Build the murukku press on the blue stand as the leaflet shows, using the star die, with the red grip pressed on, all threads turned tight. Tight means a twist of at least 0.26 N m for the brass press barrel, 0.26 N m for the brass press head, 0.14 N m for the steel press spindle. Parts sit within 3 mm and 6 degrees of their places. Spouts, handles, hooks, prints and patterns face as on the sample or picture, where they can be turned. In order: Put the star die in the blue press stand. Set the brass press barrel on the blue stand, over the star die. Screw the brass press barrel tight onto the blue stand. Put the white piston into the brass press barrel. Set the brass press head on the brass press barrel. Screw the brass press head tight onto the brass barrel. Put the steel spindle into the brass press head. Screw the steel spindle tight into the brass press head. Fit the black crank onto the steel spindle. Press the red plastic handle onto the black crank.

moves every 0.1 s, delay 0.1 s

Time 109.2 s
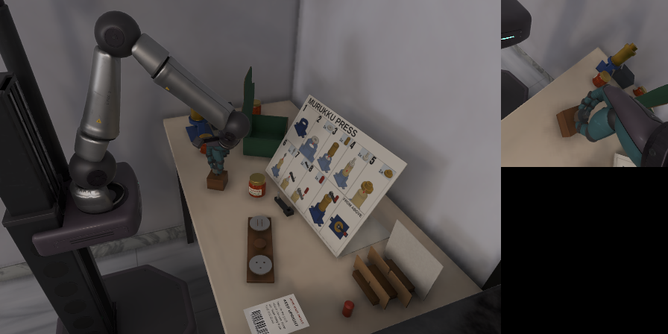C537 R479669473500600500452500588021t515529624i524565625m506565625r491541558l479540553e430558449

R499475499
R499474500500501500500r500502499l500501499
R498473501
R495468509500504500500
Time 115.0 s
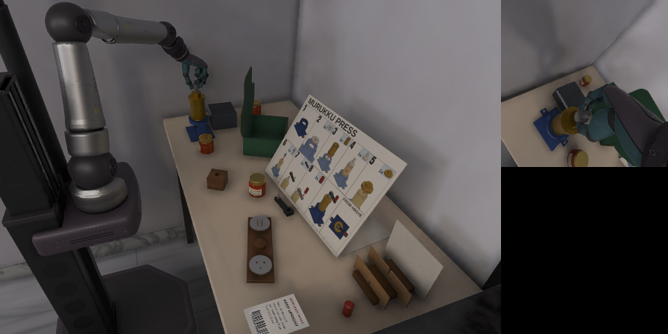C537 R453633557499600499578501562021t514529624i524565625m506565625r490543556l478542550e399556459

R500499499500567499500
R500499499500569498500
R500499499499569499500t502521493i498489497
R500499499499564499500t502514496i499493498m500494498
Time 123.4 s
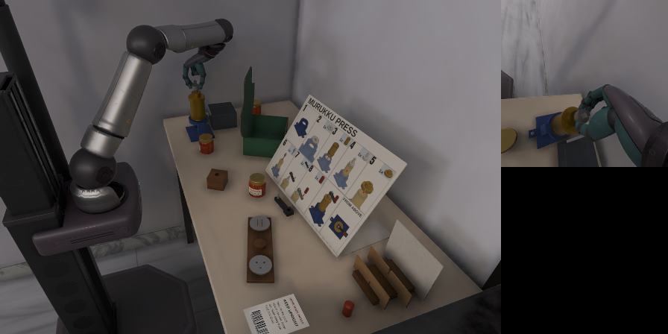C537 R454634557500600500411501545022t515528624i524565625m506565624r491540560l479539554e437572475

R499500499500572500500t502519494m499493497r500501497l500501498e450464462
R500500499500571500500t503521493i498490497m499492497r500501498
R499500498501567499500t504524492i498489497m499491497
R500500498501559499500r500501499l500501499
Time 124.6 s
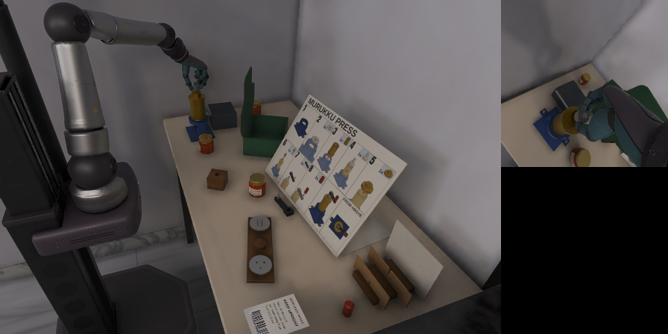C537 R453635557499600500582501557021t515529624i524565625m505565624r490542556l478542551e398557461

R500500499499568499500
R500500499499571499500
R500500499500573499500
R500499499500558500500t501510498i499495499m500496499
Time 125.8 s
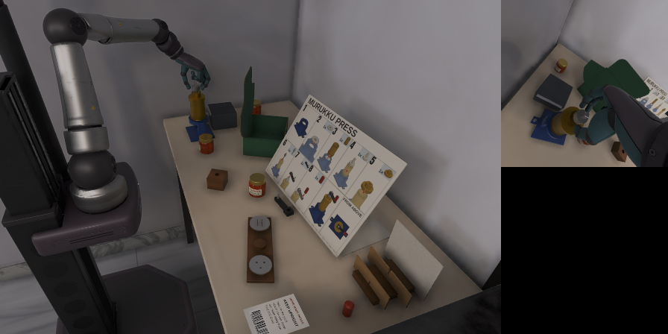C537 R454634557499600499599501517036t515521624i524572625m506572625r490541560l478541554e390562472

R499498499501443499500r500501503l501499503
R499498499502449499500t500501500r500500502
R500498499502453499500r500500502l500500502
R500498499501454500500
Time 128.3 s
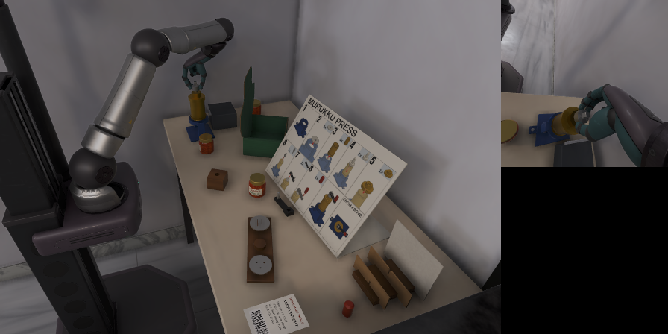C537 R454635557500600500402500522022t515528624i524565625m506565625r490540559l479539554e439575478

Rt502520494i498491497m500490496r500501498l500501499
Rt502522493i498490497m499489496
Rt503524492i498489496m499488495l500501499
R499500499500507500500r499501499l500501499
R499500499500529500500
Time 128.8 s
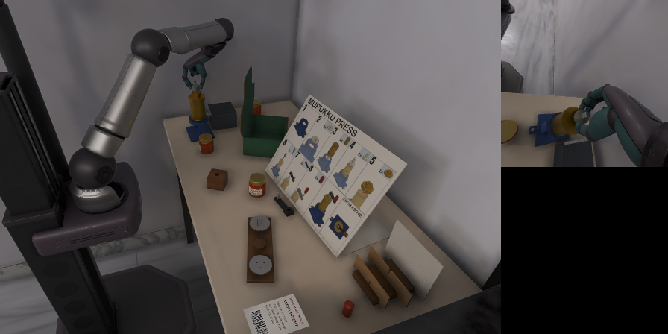C537 R453635557500600500402500522022t515528624i523565625m506564625r490542557l479540552e439575478

R499500499500552500500t502524492i499489497r499501499l500501499
R499500499500567500500
R499501499501571500500t500522493i499491497m500491496r500501499
R499501499501570500500t501524492i498490497m500490496l500501500
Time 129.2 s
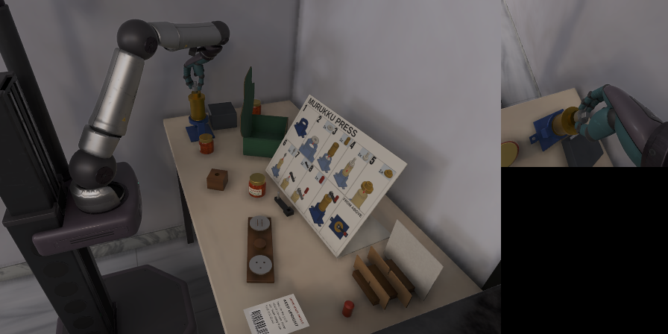C537 R453635557500600499425501566021t516528624i524565625m506564625r490543556l478541551e432566469

R499501498501567499500t501523492
R499500499501560499500
R499500499501553499500i499490497m500490496
R499500499501548500500
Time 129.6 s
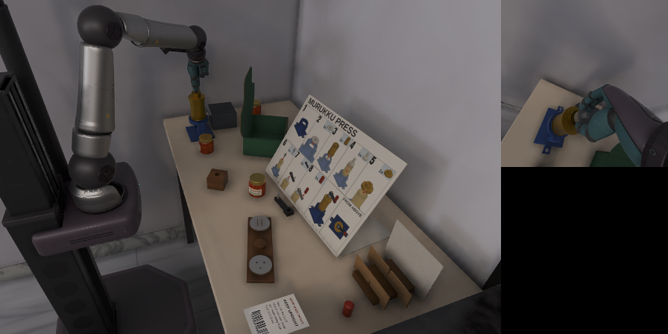C537 R453635557500600499496501600021t515528624i523565625m506564625r490543556l478542551e416557458

R499501499500546500500e465498503
R499501499500546500500
R499500499500546499500
R499501499500550499500
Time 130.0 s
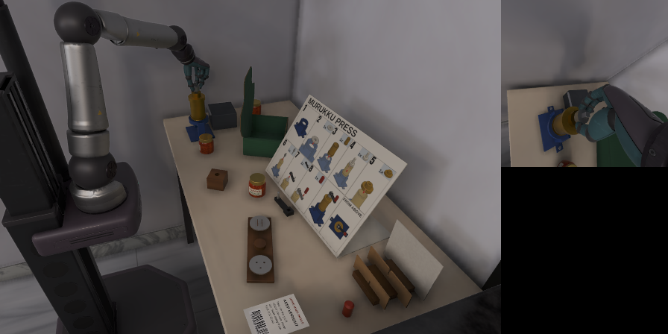C537 R453635557499600500551501586021t515528624i524565625m506565625r490543556l478542551e404556457

R499501500499555499500
R499501500499562499500
R499500500499567499500
R499500499499571498500
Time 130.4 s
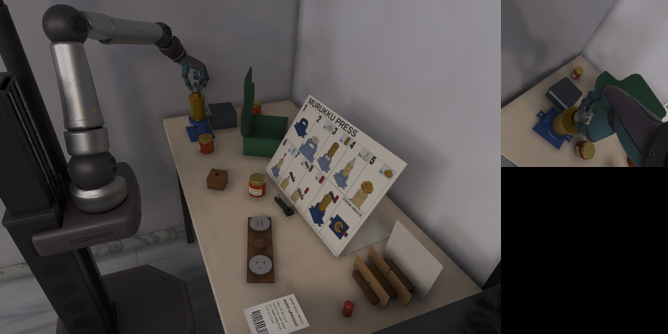C537 R453635557498600500588502547021t515528624i524565625m506565625r490543556l478542551e393559467

R499500499499573499500
R499500499499565499500t501515496i499493498m500493497
R499500499499542500500t500502500i500499500m500499500
R499499499499511500500t500498500i500502500m500502500
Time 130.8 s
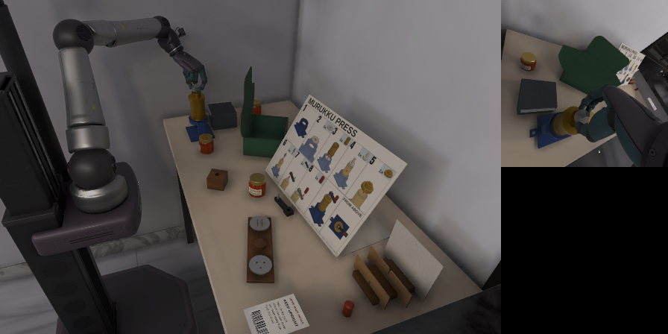C537 R453635557500600501590501457022t515528624i524565625m506565625r490543556l478542551e387573487

R499499499499475500500t501496500i500504500m500504500e492485481
R499499499499448500500t501495500i500506500m500505500r500499501l500499501
R499498498500433500500t501495500m500505500r500499502l501498504
R498498498500429500500t500497500r500498506l500499503
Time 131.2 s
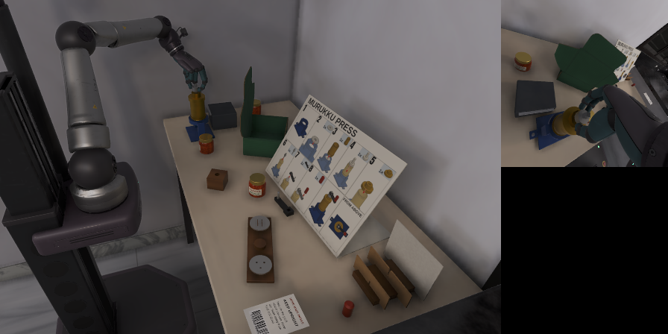C537 R454635558499600500595501468030t515524624i524569625m506569625r490543556l478542551e386571485

R498499498500430499500t500499500r500499504l501498506
R498499499501434499500r500499506l500500503
R499498499501441499500r500499505l500500503
R500498499501448499500l500500502
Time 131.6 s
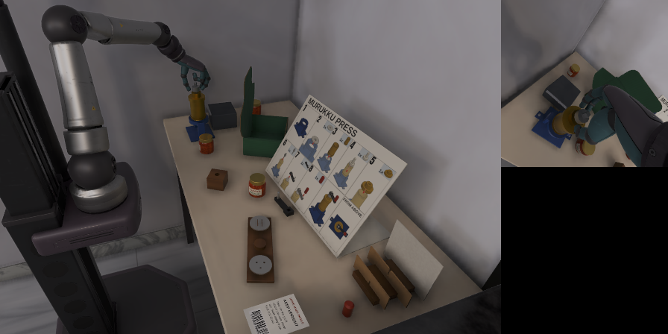C537 R453636557499600499591502540035t515521624i524572625m506572625r490541561l478540556e394558465

R501498499501452499500r500500502
R501498499501453500500r500500501
R501497499501454500500l501500501
R501497500501454500500
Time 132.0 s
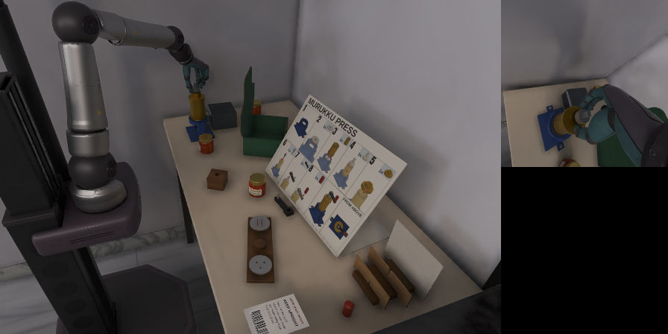C537 R453636557500600499544501590035t515521624i524572625m506572625r490540565l478540558e406555457

R500498500501449500500e533508509
R500499500501442501500l500499501
R500499500501436501500
R500498499501431501500
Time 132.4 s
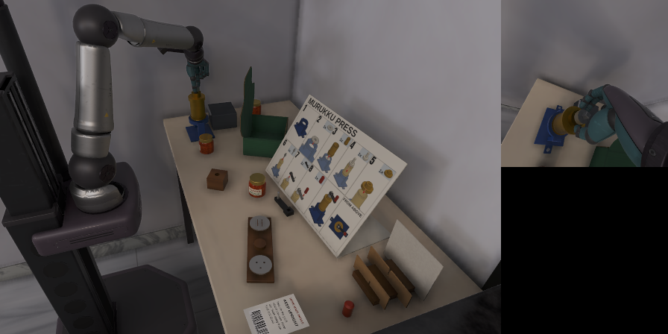C537 R453635557501600498485502599035t515521624i524572625m506572625r490540566l479540559e417558459

R500498499501428501500t500505500i500496500m500496500
R500498498500426502500
R501499498500437502500i500496500m500496500
R501500498499460501500t500499500i500496500m500496500
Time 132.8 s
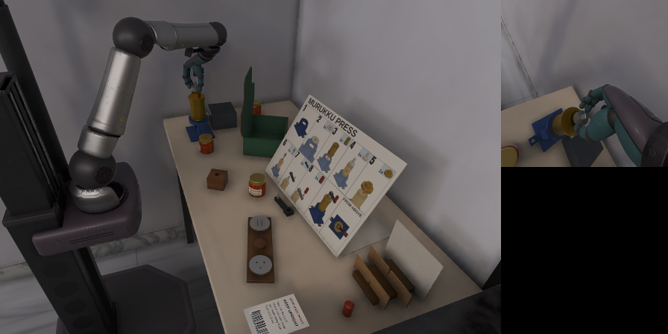C537 R453635558501600500416501554030t515524624i524569625m506569625r490540566l478539560e434568471

Ri500496500m500496500
R499500498500494500500t500505499i499499500m500499500l501500499
Rt501516497i499495499m500495498r500500498l501501498
Rt502525493i498491497m500491496r500500497l501500497
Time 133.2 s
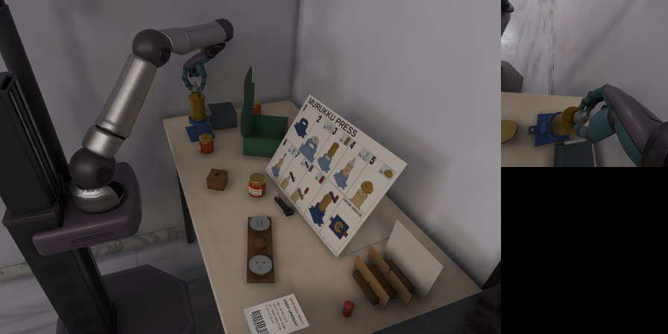C537 R453635557501600500403501522026t515524624i524566625m506565625r490540566l478539560e439575478

Rt502524492i499489496m500490495l501500497
Rt502524492i499487496m500489496r500500497l501500497
R499499499500511500500r500500497e493492495
R498499499500534500500l500500498
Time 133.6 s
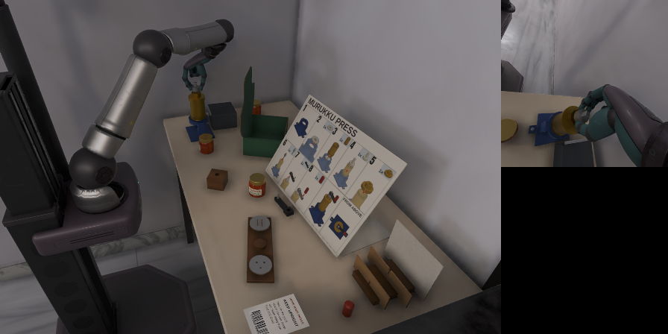C537 R454636557500600500402500522021t516528624i524565625m506565624r490540563l479539557e440576478

R498499498500556500500r500500497l500500498
R499500498500569500500
R499500498500572500500t503523492i498490497r500501497l500501498
R499500498501570500500t504522493i498491497m499491496l500501498
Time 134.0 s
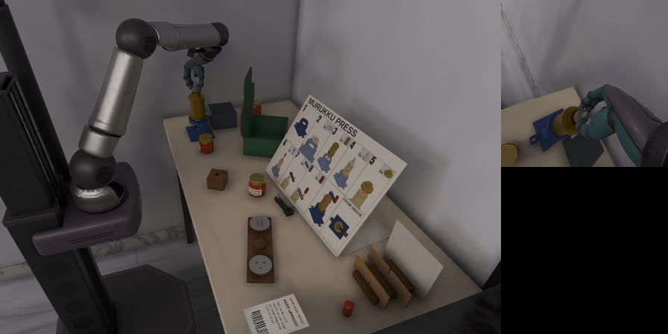C537 R454636557501600499420501560021t514528624i524564625m506564624r490540560l479539554e431565468

R499500498501566500500t504520494i498492498m500492497r500501498
R499500499501559500500m500492497r500501498l500501499
R499500499501552500500t505519494l500501499
R499500499501548499500r499501499
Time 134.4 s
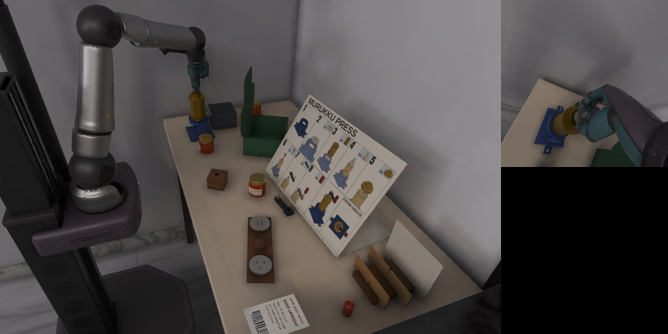C537 R453636557499600499499501600021t513528624i524564625m506565625r490541557l478540552e415557457

R498500499500546499500r499502499l500501499e464499504
R498500499500546499500i498491497
R498500500500546499500t505520494i498490497m499491497
R499500500500550499500
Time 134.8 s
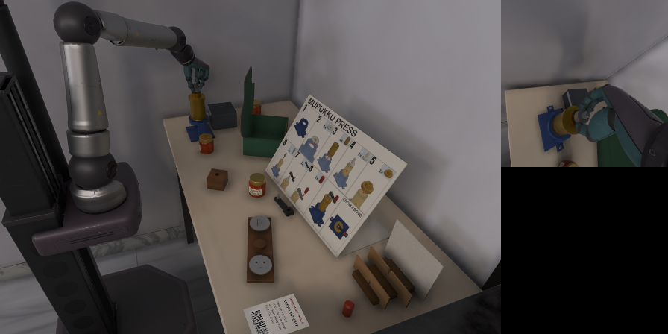C537 R453636557499600499547501588021t514528624i524565625m506565625r490542556l478542551e403556458

R499500500500555499500t505521493i498489496m500490496
R499500500500561499500
R499500500499567499500t505522493e465532556
R499499500499571499500t505523492i498488496m500490496
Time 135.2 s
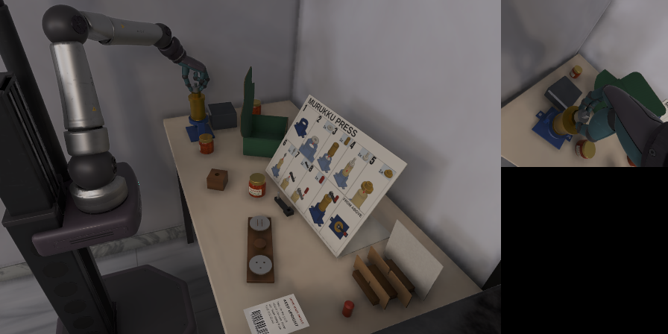C537 R453636557498600500593502536021t515528624i523565625m506564624r490543556l478542551e392560467

R499499500499573499500t505524492m499489496
R499499500499562499500t503514496i499493498m500494498
R499499500499540499500t500501500i500499500m500499500
R499498499500507499500t500498500i500502500m501502500
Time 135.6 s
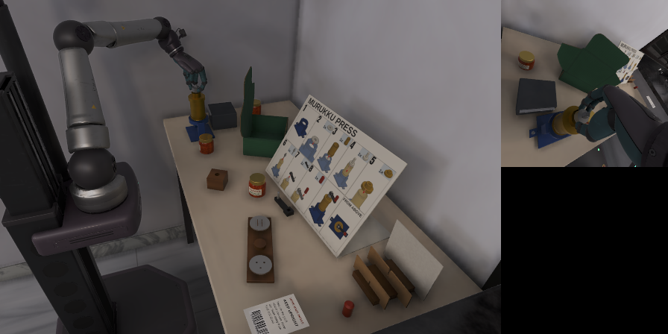C537 R453636557499600501589501455021t515528624i523565625m506564625r490543556l478542551e386574489

R499498499500472500500t500496500i500504500m500504500
R499498499500445500500t501494500i500506500m500505500r500499502l500499501
R500498499500432500500i500506500m500506500r500498504l500498504
R499499498500429500500i500503500m500504500r501497505l501497504
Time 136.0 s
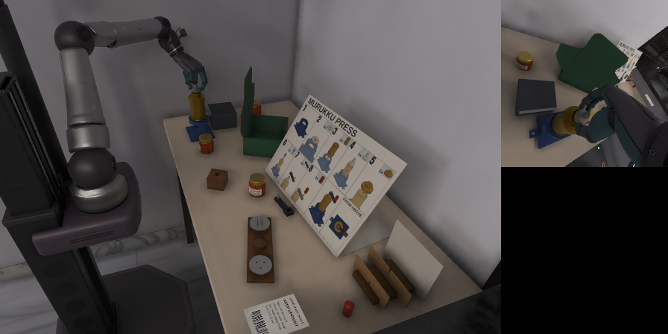C537 R453636557499600500596501471029t514524624i524569625m506569625r490543556l478542551e386571484

R499499498500431499500t500499500m500502500r500499506l501499505
R499499499501435499500
R500499499501442499500r500500502l500500502
R500498499501448499500r500500502l500500502
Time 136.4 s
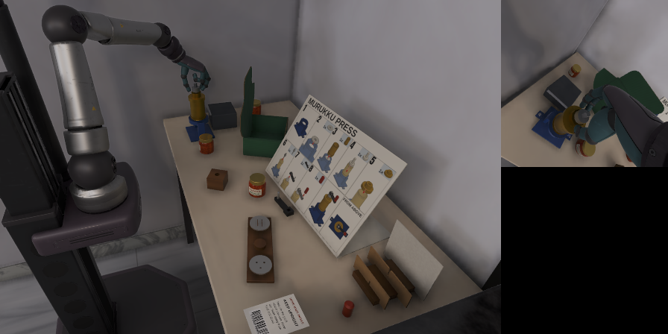C537 R453636557499600499586502551036t515521624i524572625m506573625r490541562l478540556e394558465

R500498499501452499500r500500502
R501498499501454500500r500500502l501500502
R501498499501454500500r500500502
R501498499501454500500
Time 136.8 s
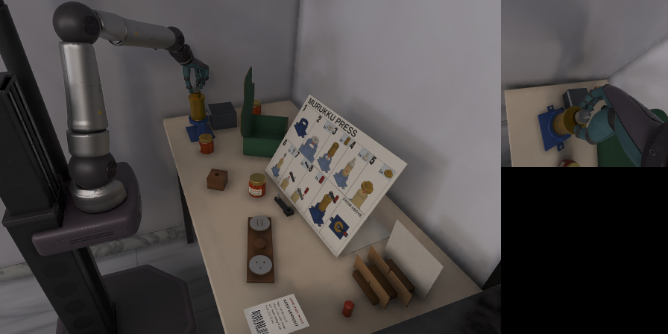C537 R453636557500600499548501588036t515521624i524572625m506573625r490541564l478540558e406555457

R501499499501449501500l500500501e534508509
R501499499501442501500
R500499500501435501500
R500498500501430501500
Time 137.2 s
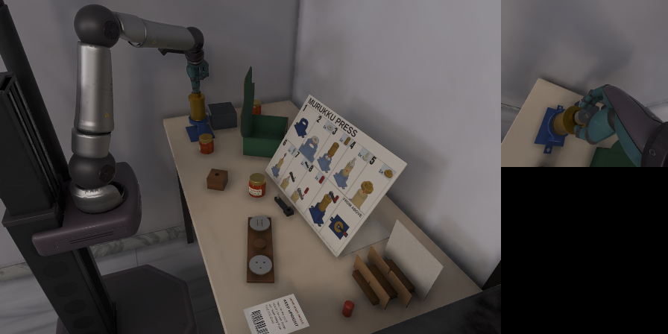C537 R453636557501600498492502600036t515521624i524572625m506573625r490541566l479539559e418558459

R501498499500428502500t500505500i500496500m500496500
R501499498500427502500
R502500497500440502500m500496500
R501501498500463501500t500498500i500496500m500496500
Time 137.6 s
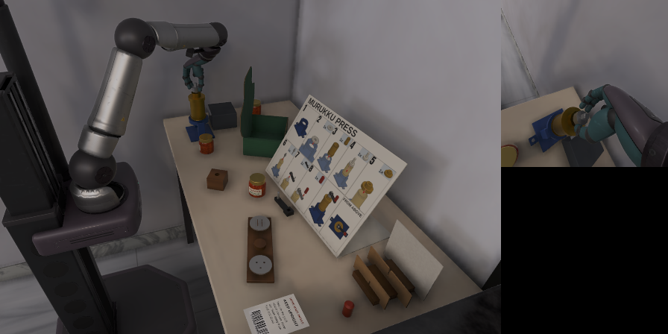C537 R453636558501600500415501552031t515524624i524569625m506570625r490541566l478539560e435569471

R500500498500483501500t500498500m500496500
Ri500496500m500496500
Rt500507499i500499500m500499500
Rt501517497i499495499m500496498r500500497l501500498
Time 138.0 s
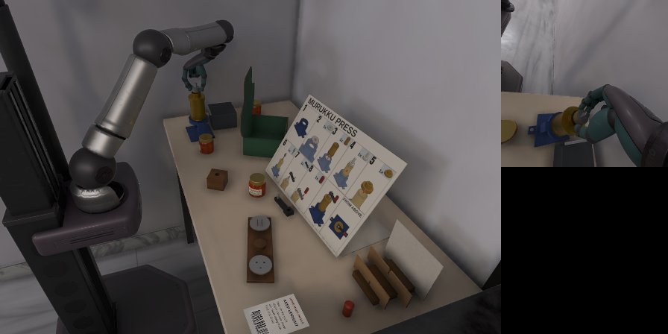C537 R453636557500600500402500522028t515523624i524566625m506566625r490541566l478539560e440576478

Rt502525493i499491497m500492496l501500497
Rt502520494r500500497
R499499498500513499500t502521494i499488497m500490497r500500497l501500497
R499500498499537499500r500500497e480474476
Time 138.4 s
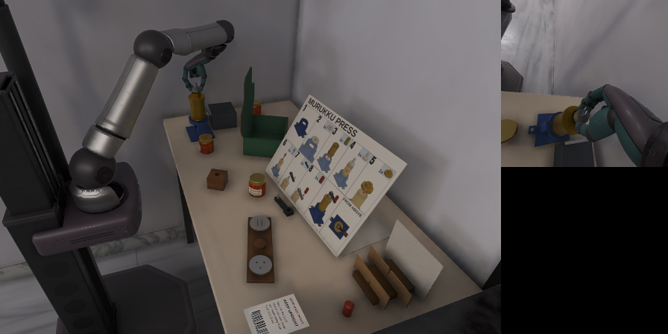C537 R454636557500600500402500522022t515528624i524565625m506564624r490541563l479539557e440576478

R499500498500559499500t502523492i498488496m499489496l500500498
R499500498500570500500t503524492r500500497l500500498
R499500498501572500500t503522493i498490497m499491496l500500498
R499500498501570500500t504521494i498491498m500492497r500501497l500501498
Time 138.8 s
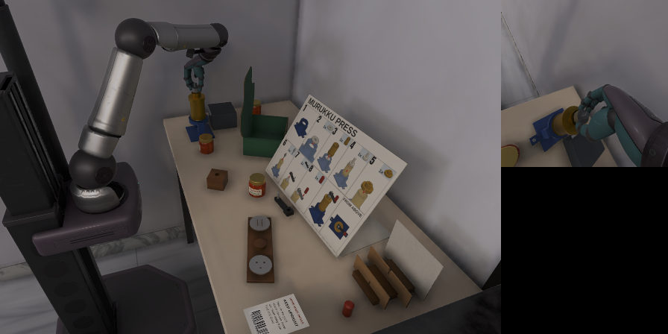C537 R453636557501600499429501571021t514528624i524564625m506563624r490540560l479539555e431565467

R499500498501565500500l500501498
R499500498501558500500t504520494i498491497r500501498
R499500499501551500500t504518495m500492497r500501498l500501499
R499500499500547499500t503516495i499492497m500493497l500501499
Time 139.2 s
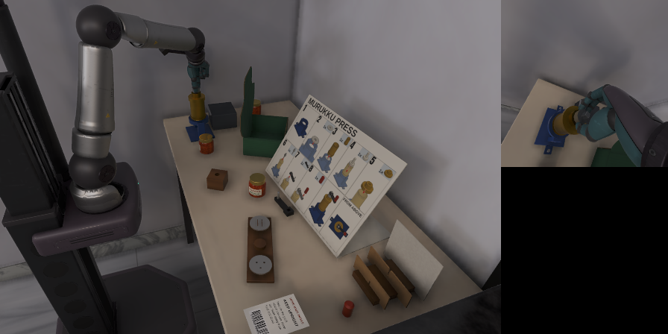C537 R454636557499600499501501600021t514528624i524565625m506564625r490541557l479540552e415557457

R499500499500546499500r499501499e464499506
R498500499500546499500t503517495i499491497r499501499
R498500499500547499500t503522493i498488497m500490497
R499500499500551499500t503523492i498487496m500489496
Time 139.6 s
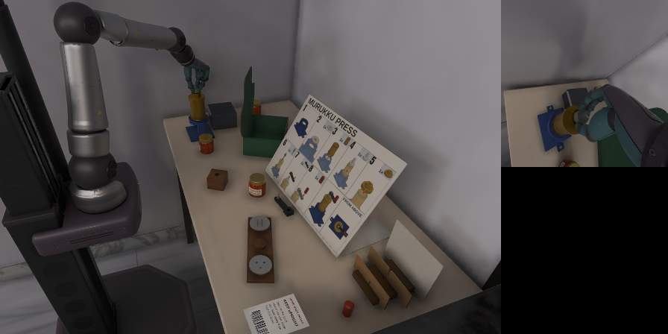C537 R454637557499600499554501584022t515528624i524565625m506564624r490542556l478541551e403556458

R499500500500556499500t504523492r500501500
R499500500500562499500
R499500500499567499500e466533557
R499500500499571499500
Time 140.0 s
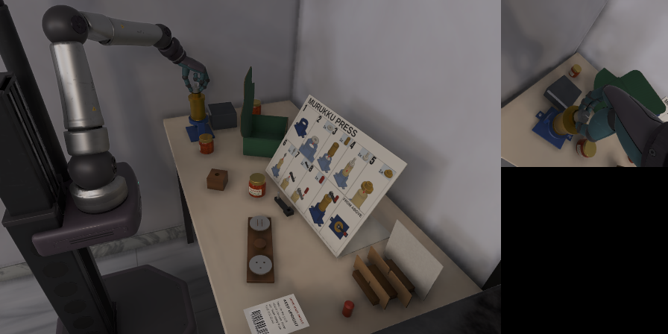C537 R453637557498600500594502534021t515528624i524565625m506564625r490543556l478541551e392560468

R499500500499573499500t503521493i498489496m500490496
R499500500499560499500t502511497i499494498m500495498
R499499500499537499500t501500500i500499500m500499500
R499498499499504500500t500498500i500502500m500502500
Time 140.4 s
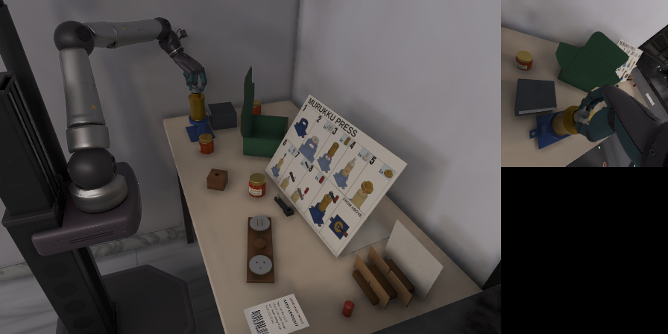C537 R453637557500600501588501453021t515528624i524565625m506564625r490543556l478541551e386575489

R499498499500472500500t501496500i500504500m500504500
R499498499500449500500t501495500i500506500m500506500r500499502l500499501
R499498499500438500500m500507500r500500504l501497503
R499499499500434500500m500504500r500499505l501498505
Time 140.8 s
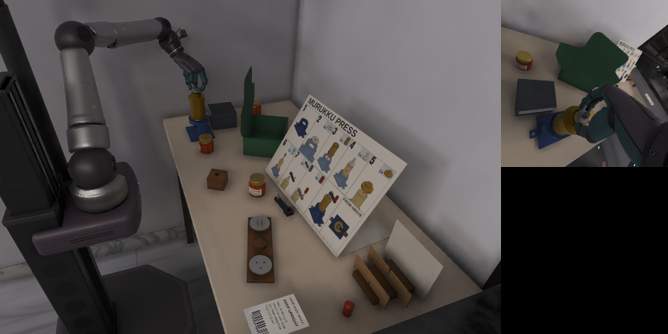C537 R453637557499600501592501461028t515525624i524568625m506567625r490543556l478541551e386571485

R499500499500433500500r500497505
R499499498501436499500r500497504
R500499498501442499500r500498503l500500502
R500498499501447499500r500500502
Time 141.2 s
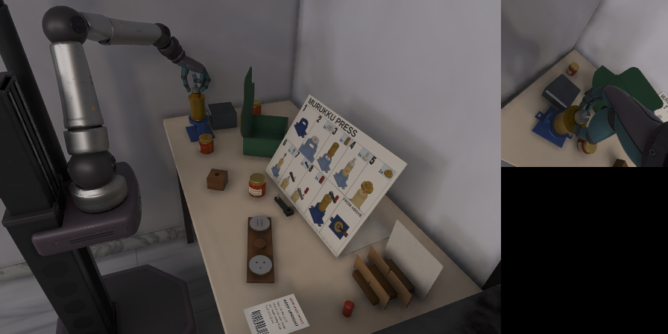C537 R453637557498600499589502546036t515522624i524572625m506573625r490540562l479539556e394559466

R501499499501451499500r500500502l500500502
R501498499501453500500r500500502
R501498499501453500500l501500502
R501498499501451500500
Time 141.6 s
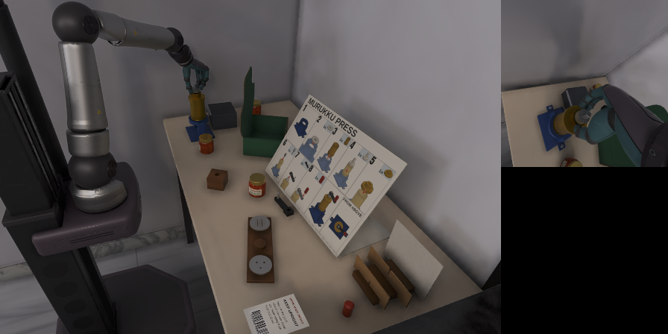C537 R453637557499600499552502585036t515521624i524572625m506573625r490540565l478539558e405556457

R501498499501449500500e534507507
R501498499501446501500
R500498500501440501500
R500499500501436502500t500505500i500496500m500496500
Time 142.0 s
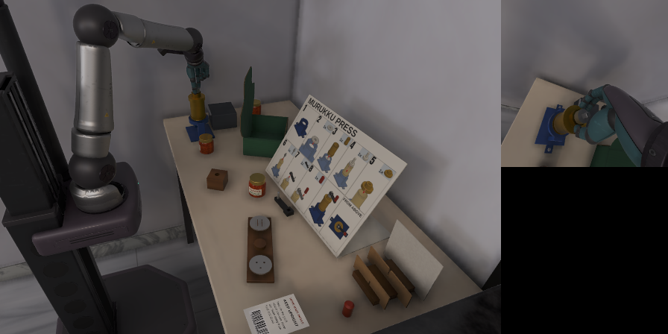C537 R453637557501600498496502600036t515521624i524572625m506573625r490540566l479539559e417557458

R500499499501434502500
R501499498500443502500i500496500m500496500
R501500498500464501500t500499500i500496500m500496500
R501500498500483501500i500496500m500496500
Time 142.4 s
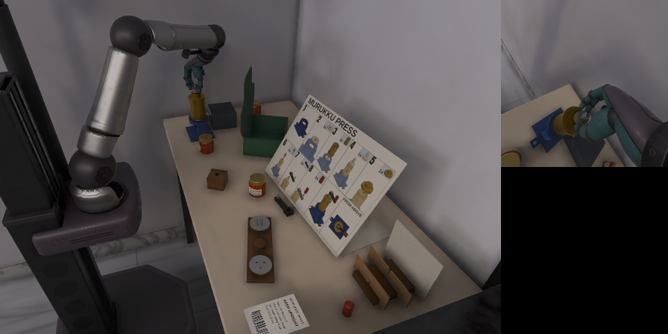C537 R453637557501600500423501564029t516525624i524568625m506569625r490540566l479539559e433566468

R500500498t499502500i499500500m501500500
Rt500511498i499497499m500497499r500501499l500500499
Rt501521495i499492498m500493497r500500497l500500497
Rt502525492i499488497m499489496
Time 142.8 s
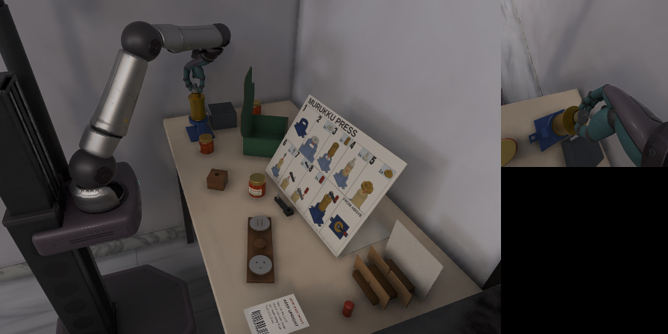C537 R453637557500600500415500552025t515526624i523566625m507566625r490540566l479539559e436569471

Rr500500497
R499499499500510500500t503528489i498486495m499488495r500500497l501501498
R499499499500530499500t503529488i498485494m500487494l501501498
R498500499500550499500t504532487i497483494m500485494r500500497l501501498e464472473
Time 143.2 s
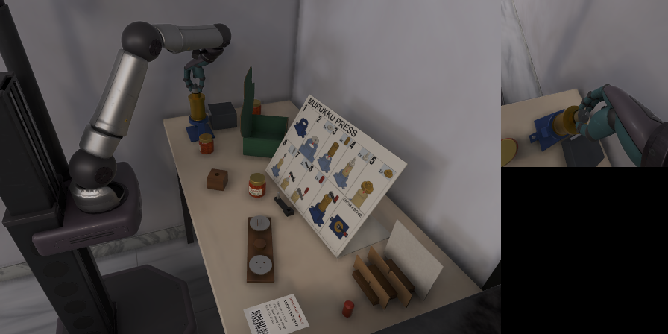C537 R454637557500600499415500553021t515529624i524565625m506565624r490540563l479539556e435569471

R498500499501561499500r500500497l500500498
R499500499501563500500
R499500499501560500500r500501497l500500498
R499500499501556500500
